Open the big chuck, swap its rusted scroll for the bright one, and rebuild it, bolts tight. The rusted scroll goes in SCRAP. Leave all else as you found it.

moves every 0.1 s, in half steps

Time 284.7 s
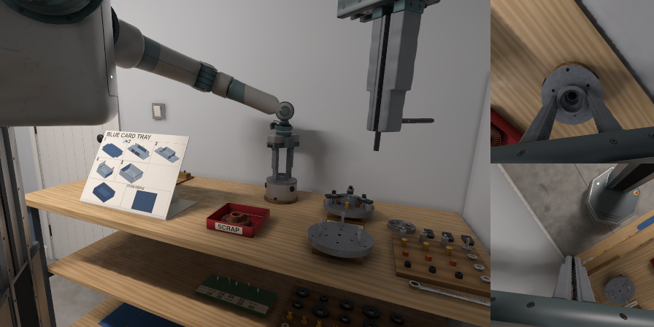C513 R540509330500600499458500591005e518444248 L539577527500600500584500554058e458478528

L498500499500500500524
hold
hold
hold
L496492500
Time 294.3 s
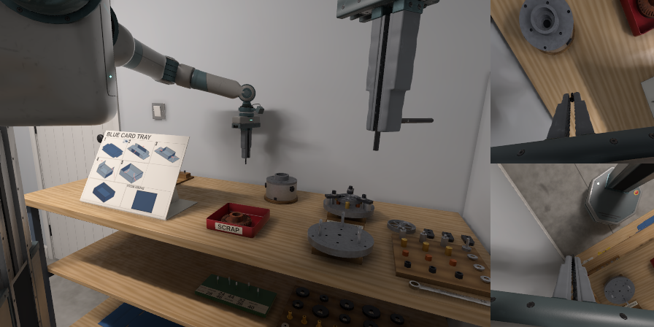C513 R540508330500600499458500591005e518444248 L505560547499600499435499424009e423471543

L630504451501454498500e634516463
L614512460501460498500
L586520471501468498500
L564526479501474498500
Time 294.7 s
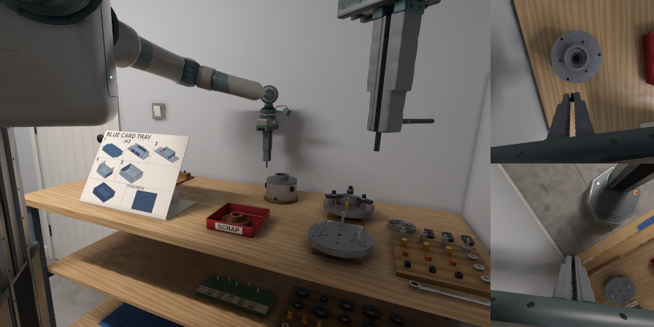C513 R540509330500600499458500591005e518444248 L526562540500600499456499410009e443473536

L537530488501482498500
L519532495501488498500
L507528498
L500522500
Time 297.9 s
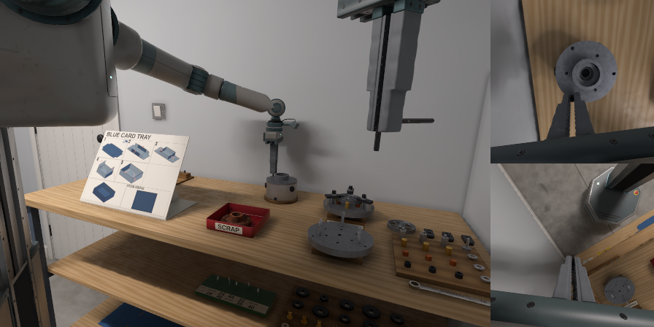C513 R540509330500600500458500591005e518444248 L531575539500600500468500405009e450481532

L496520499501500498500
L496514499500542500500
L498506499500590500500e511502494
L498500499500626500500
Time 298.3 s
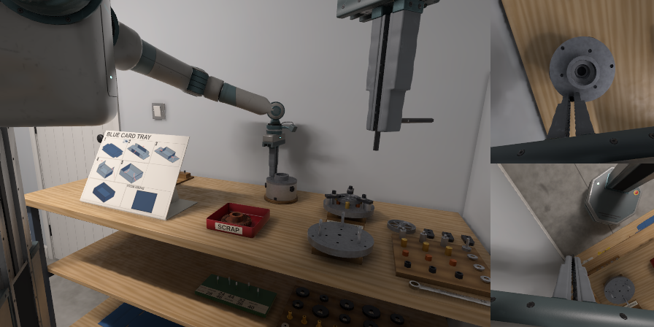C513 R540508330500600499458500591005e518444248 L531577539500600500442500418009e450482532

L499500497500640500500
L497500497500644500500e508498497
L497500497500646500500
L497500497500646500500
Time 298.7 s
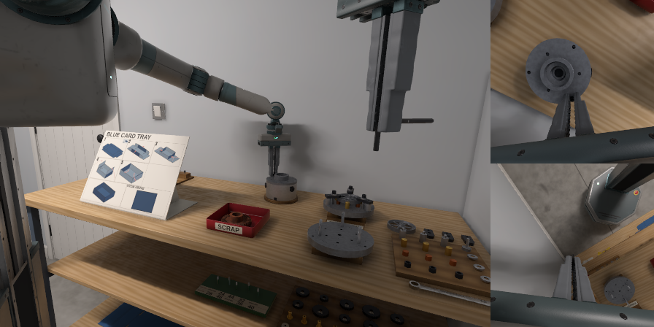C513 R540509330500600499458500591005e518444248 L531577539500600500401500489009e450481532

L497500497500646500500
L497500497500644500500e510502495
L497500497500644500500
L497500497500646500500
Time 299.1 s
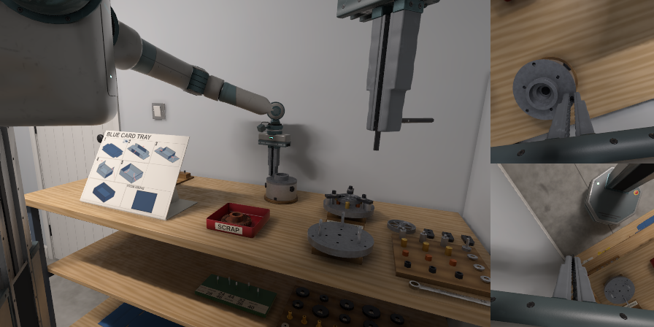C513 R540508330500600499458500591005e518444248 L531577539500600500426500567009e450481532

L497500497500646500500e508498497
L496500499500646500500
L496500499500644500500
L496500499500644500500
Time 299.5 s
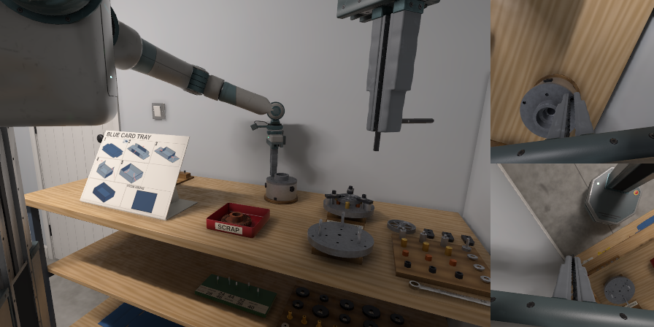C513 R540509330500600500458500591005e518444248 L531577539500600500502500600009e450481532

L496500499500644500500e510500495
L496500499500646500500
L496500499500646500500
L496500499500646500500
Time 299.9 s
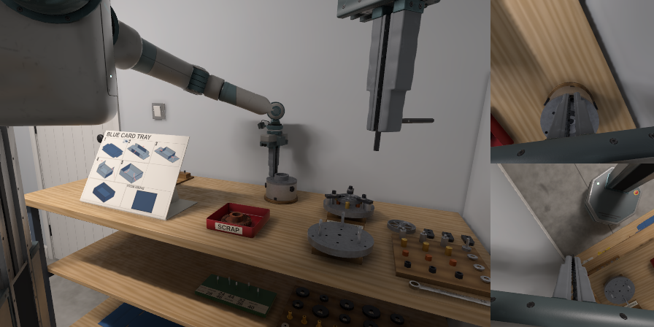C513 R540509330500600500458500591005e518444248 L531577539500600500577500564009e450480532

L496500499500644500500e510500495
L496500499500644500500
L496500499500646500500
L498500499500646500500e510500495
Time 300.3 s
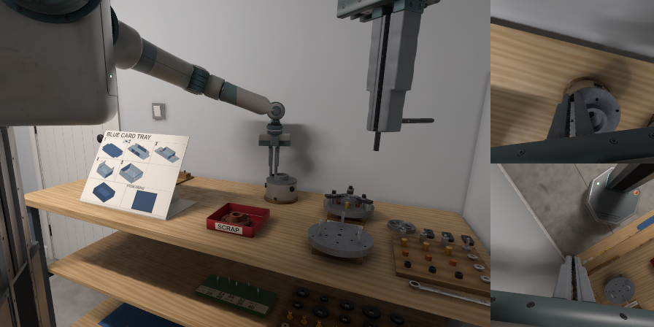C513 R540509330500600500458500591005e518444248 L531577539500600500599500484009e450480532

L498500499500646500500
L498500499500644500500
L498500499500644500500
L498500499500644500500e506500496
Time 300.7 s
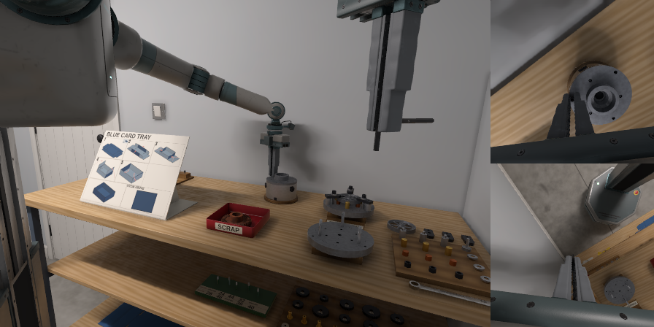C513 R540508330500600500458500591005e518444248 L531577539499600500554500416009e451480532

L498500499500612500500
L498500499500566500500
hold
hold
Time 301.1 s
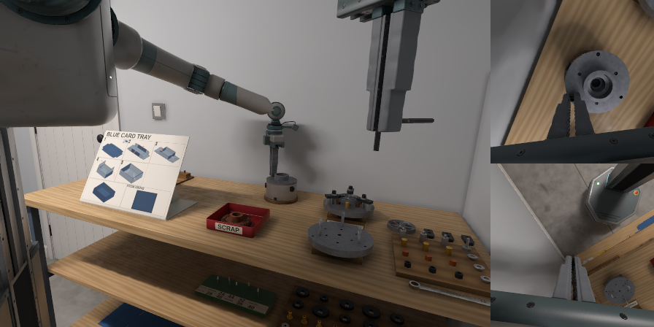C513 R540509330500600500458500591005e518444248 L531577539500600500517500401009e451480532

hold
hold
L499500497498498499510
L499500497498498499507
hold
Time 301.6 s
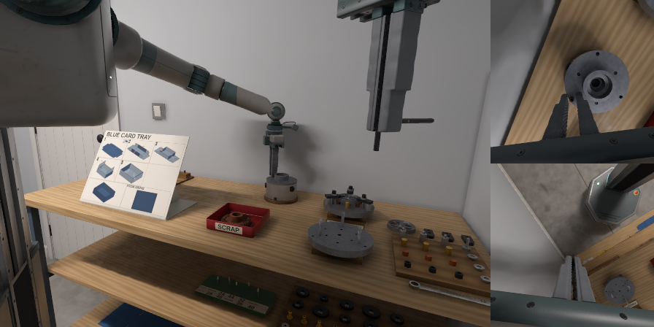C513 R540509330500600500458500591005e518444248 L531577539500600500517500401016e451480532

hold
L498496499500486500500
L498496499500444500500
L498494499500400500500e503502497
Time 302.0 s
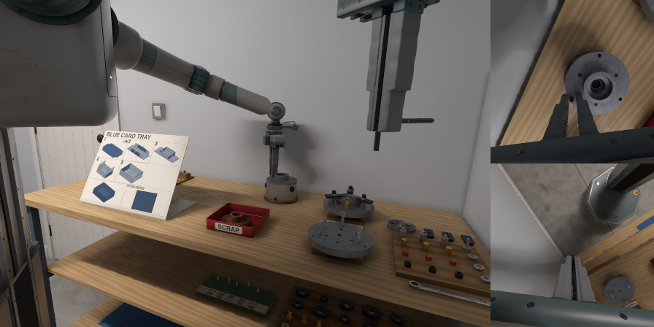C513 R540509330500600500458500591005e518444248 L531577538500600500521500402016e451480532

L497496501500368500500
L496496500502358501500e503500497
L496498500502356501500
L498498499502356501500e506498496
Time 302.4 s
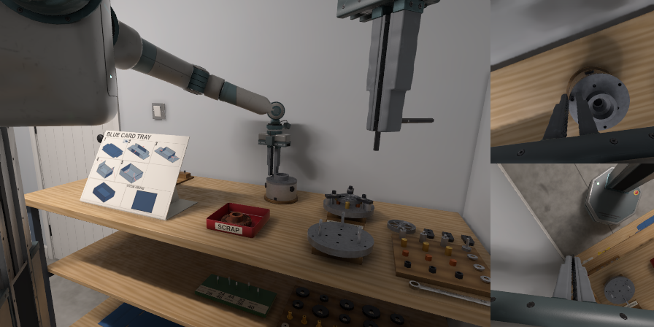C513 R540508330500600500458500591005e518444248 L531577539500600500587500451016e450480532

L498498499500354500500
L498498499500354500500
L498498499500354500500e506502496
L498498499500356500500
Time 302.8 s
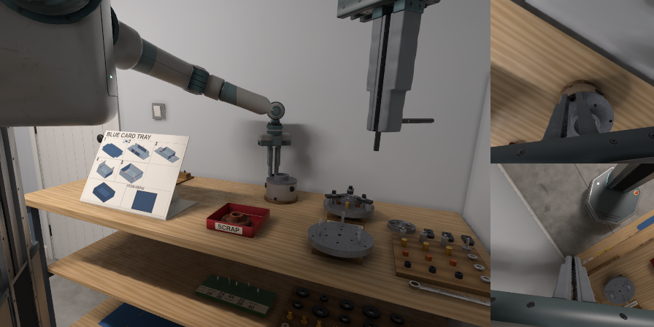C513 R540509330500600500458500591005e518444248 L531577539500600500594500533016e450480532

L498498499500356500500
L498498499500356500500e506502496
L496498499500354500500
L498496499500354500500
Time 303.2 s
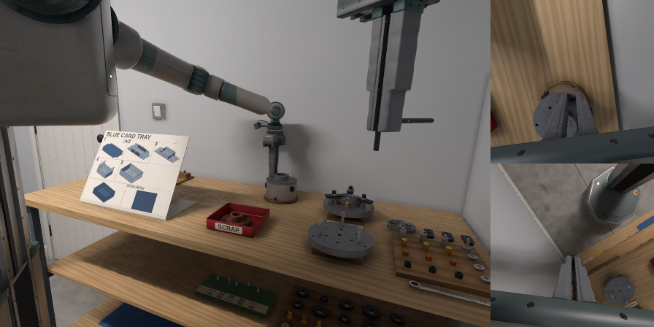C513 R540508330500600500458500591005e518444248 L531577539500600500537500593016e450480532

L496498499500354500500e508504497
L498498499500354500500
L498498499500356500500
L498498499500356500500e506502496
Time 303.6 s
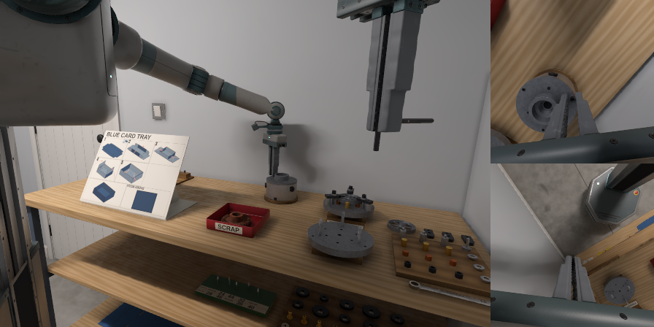C513 R540509330500600500458500591005e518444248 L531577539500600500464500593016e450481532

L496498499500356500500
L498498499500354500500
L498498499500354500500e508506495
L498498499500354500500
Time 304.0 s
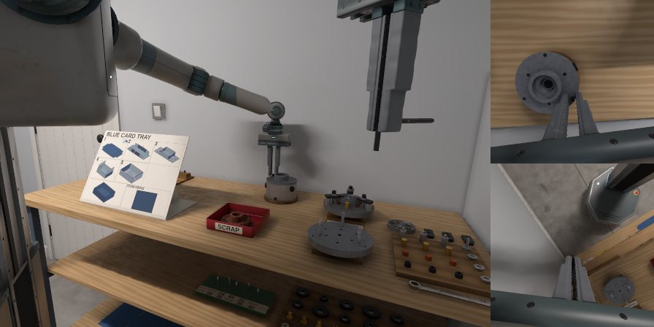C513 R540508330500600500458500591005e518444248 L531577539500600500403500524016e450481532

L498498499500356500500e506500496
L498498499500356500500
L498498499500356500500
L496498499500354500500e503502497
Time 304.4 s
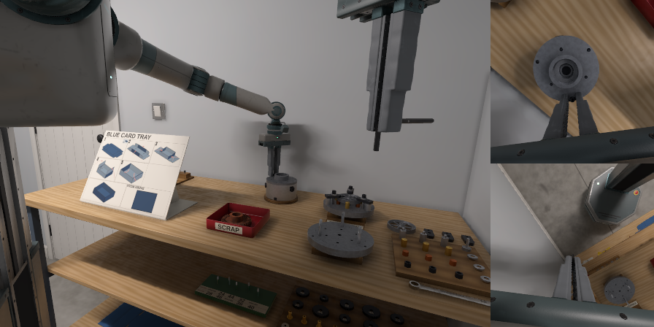C513 R540509330500600500458500591005e518444248 L531577539499600500418500443016e450482531

L496498499501360498500
L498496499501398498500
L498498499500444500484
L498498499500480500500
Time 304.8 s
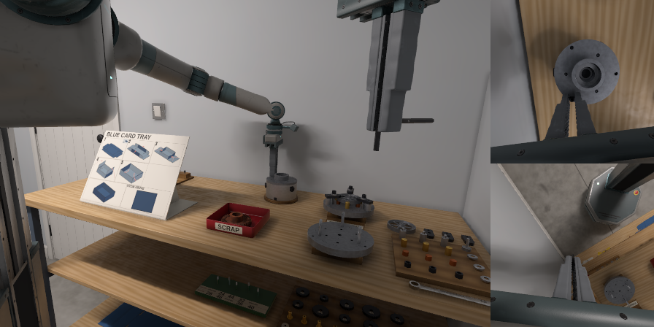C513 R540508330500600500458500591005e518444248 L531577539500600500469500405009e450482532

hold
hold
L496498499500506500500
L496498499500544500500
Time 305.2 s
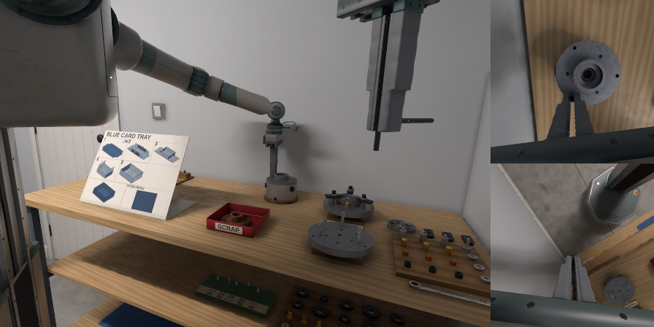C513 R540508330500600499458500591005e518444248 L531577539500600500471500404009e450482532

L496498499500588500500
L496498499500624500500e508498497
L496498499500640500500
L496498499500644500500
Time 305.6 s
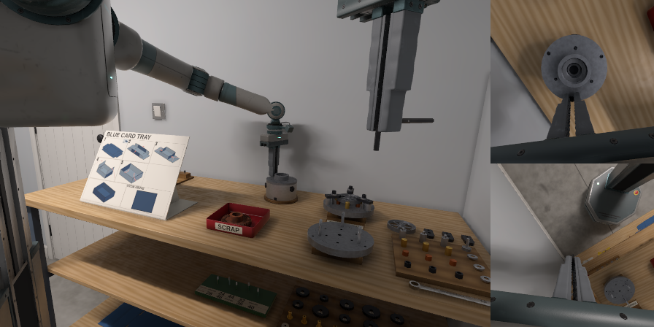C513 R540508330500600499458500591005e518444248 L531577539500600500421500438009e450481532

L496498499500644500500e508496497
L496498499500644500500
L498498499500646500500
L498498499500646500500
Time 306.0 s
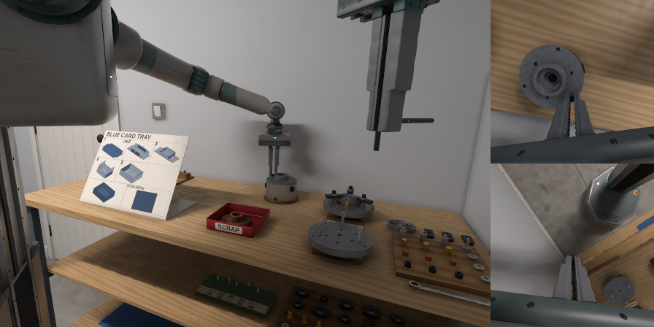C513 R540509330500600500458500591005e518444248 L531577539500600500402500518009e450481532

L498498499500646500500e510500495
L498498499500644500500
L498498499500644500500
L498498499500644500500
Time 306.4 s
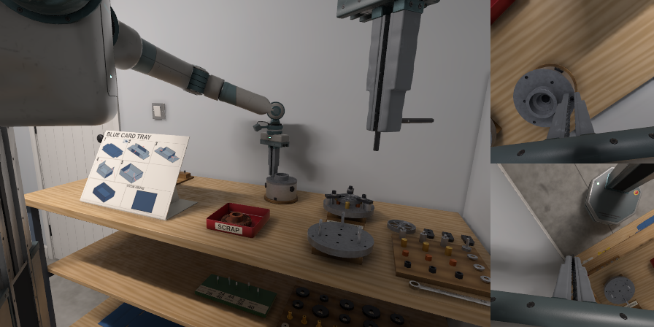C513 R540509330500600500458500591005e518444248 L531577539500600500449500586009e450481532

L498498499500646500500e506502496
L499498497500646500500
L499498497500646500500e510498495
L499498497500644500500
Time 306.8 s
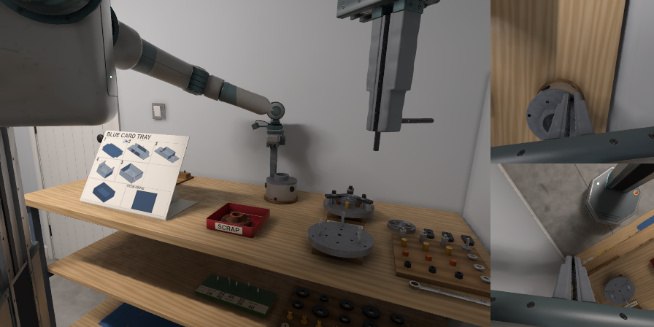C513 R540509330500600499458500591005e518444248 L531577539500600500532500595009e450481532

L497498497500644500500
L497498497500646500500e508498497
L497498497500646500500
L497498497500646500500
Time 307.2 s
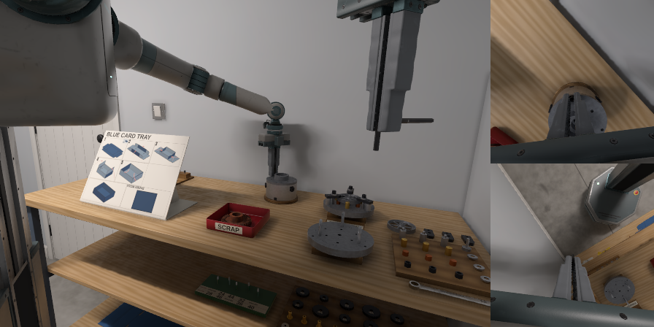C513 R540508330500600499458500591005e518444248 L531577539500600500592500539009e450480532

L497498497500644500500
L497498497498644499500e508500497
L497498497498644499500
L497498497500646500500
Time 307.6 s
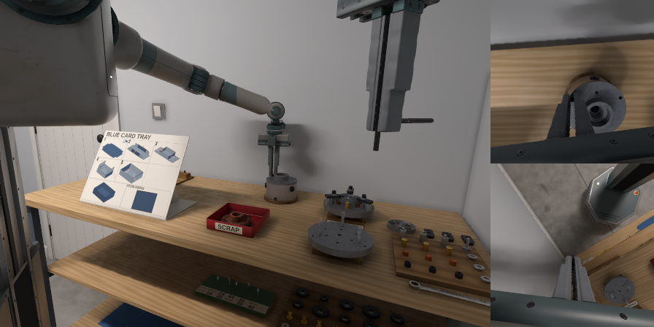C513 R540509330500600499458500591005e518444248 L531577539500600500594500466009e450480532

L497498497500646500500e510502495
L497498497500646500500
L497498497500616500500
L497498497500570500500
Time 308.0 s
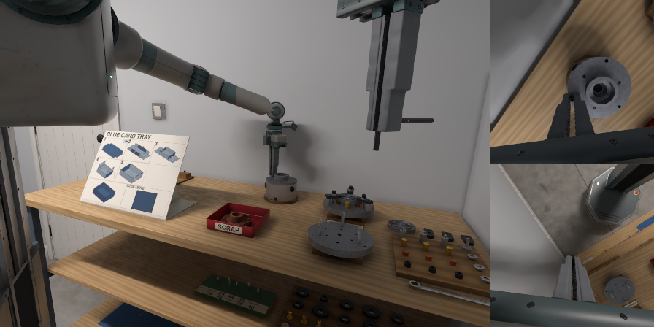C513 R540508330500600499458500591005e518444248 L531577539500600500529500404009e450480532

hold
hold
hold
L497498497500500500510
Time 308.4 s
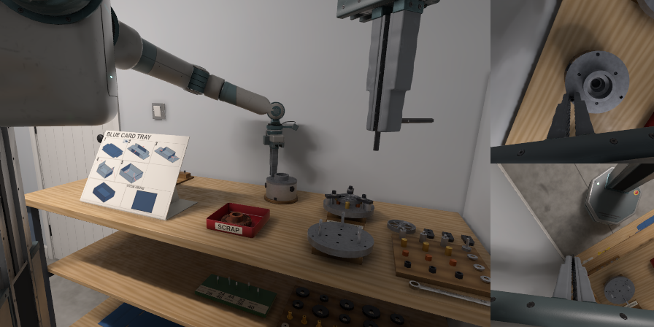C513 R540508330500600499458500591005e518444248 L531577539500600500517500401009e450480532

L497498497500500500507
L496498499500498500500
L497498501500468500500
L497498501500424500500e506498496
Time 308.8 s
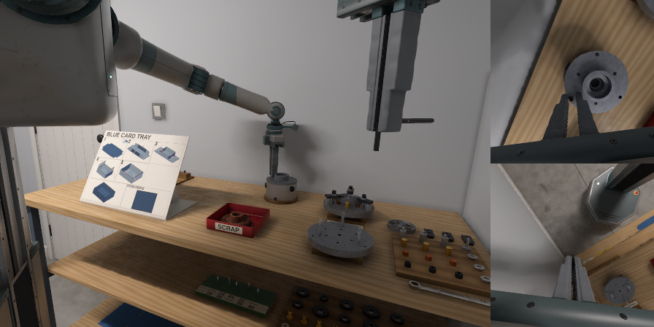C513 R540509330500600500458500591005e518444248 L531577538500600500520500402016e450480532

L497498501500384500500
L498496499500364500500
L498496499500356500500e506504496
L498498499500354500500
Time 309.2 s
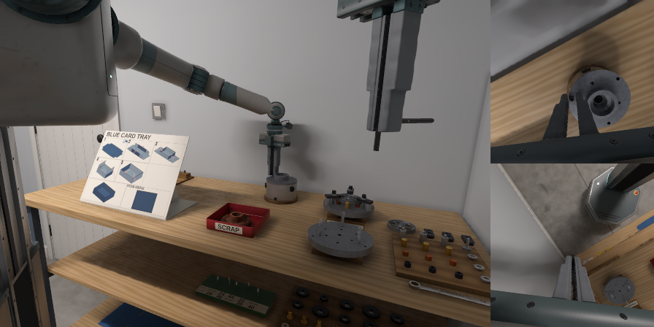C513 R540509330500600499458500591005e518444248 L531577539500600500580500440016e450480532

L498498499500354500500e506502496
L498498499500356500500
L498498499500356500500e508500497
L496498499500356500500
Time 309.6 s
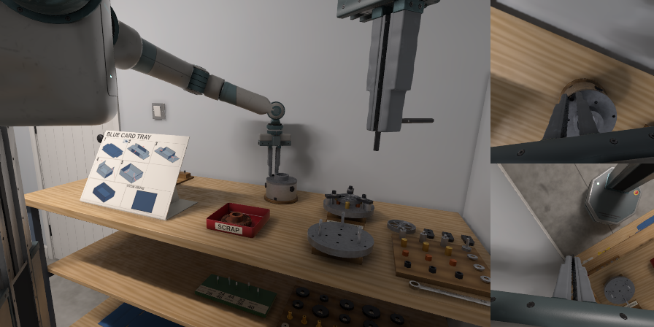C513 R540509330500600500458500591005e518444248 L531577539500600500598500521016e450480532

L498498499500354500500
L498498499500354500500e506502496
L498498499500354500500
L498498499500356500500
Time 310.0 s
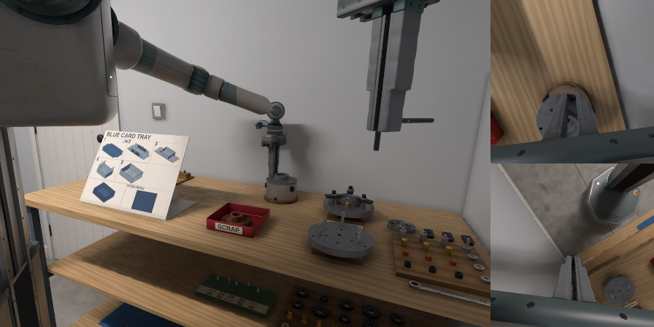C513 R540508330500600500458500591005e518444248 L531577539500600500548500588016e450480532

L496498499500356500500e508502497
L496498499500354500500
L498496499500354500500
L498498499500354500500e510504495
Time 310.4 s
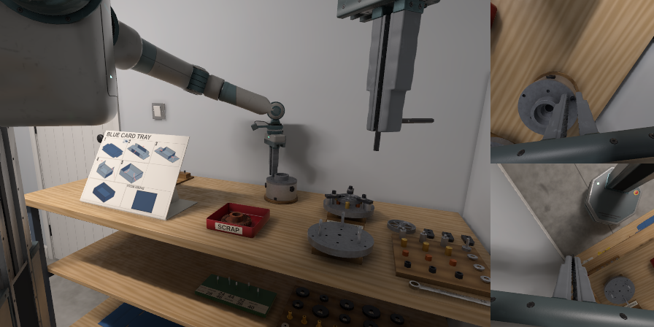C513 R540509330500600500458500591005e518444248 L531577539500600500466500594016e450481532

L498498499500356500500
L498498499500356500500
L498498499500356500500e504506495
L496498499500354500500
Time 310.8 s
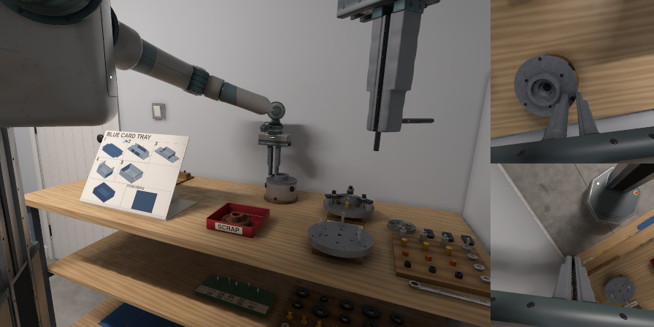C513 R540509330500600500458500591005e518444248 L531577539500600500407500536016e450481532

L496498499500354500500e506500496
L496498499500354500500
L498498499500356500500
L498498499500356500500e506504496
